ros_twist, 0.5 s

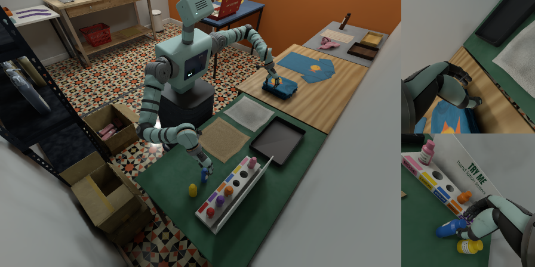R 528 -393 118, 0 0 -100, 100 -1 0, 28, tips 13 18 105, 17 59 105, 3 59 106. L 440 378 125, 0 0 -100, -100 0 0, 39, tips 13 -14 104, 18 -65 105, 4 -65 105. Base. Camera 777 -708 848, -42 48 -77, 74 67 1

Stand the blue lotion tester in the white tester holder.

right_twist: {linear: {x: 0.000, y: 0.001, z: -0.022}, angular: {x: 0.00, y: 0.00, z: 0.00}}
right_gripper: {position: 0.011}
right_thumb: {thumb_x: 0.000, thumb_y: 0.012, thumb_z: 0.000}
right_index: {index_x: 0.000, index_y: -0.015, index_z: 0.000}
right_middle: {middle_x: 0.000, middle_y: -0.019, middle_z: 0.000}
left_twist: {linear: {x: 0.000, y: 0.000, z: 0.000}, angular: {x: 0.00, y: 0.00, z: 0.00}}
left_gripper: {position: 0.039}
left_thumb: {thumb_x: 0.000, thumb_y: 0.000, thumb_z: 0.000}
left_index: {index_x: 0.000, index_y: 0.000, index_z: 0.000}
left_middle: {middle_x: 0.000, middle_y: 0.000, middle_z: 0.000}
cmd_vel: {linear: {x: 0.000, y: 0.000}, angular: {z: 0.000}}
